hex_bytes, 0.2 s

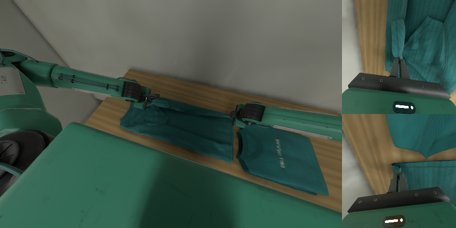R 364 573 344, 15 89 44, -28 46 -84, 5. L -131 530 428, 16 88 45, -28 48 -83, 5. Base. Head 18 57. Camera 631, 0 84 54, 100 0 0

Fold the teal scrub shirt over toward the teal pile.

7F48588198CE8107F7EF98088FA82E8987FF7FBF09800800800800800
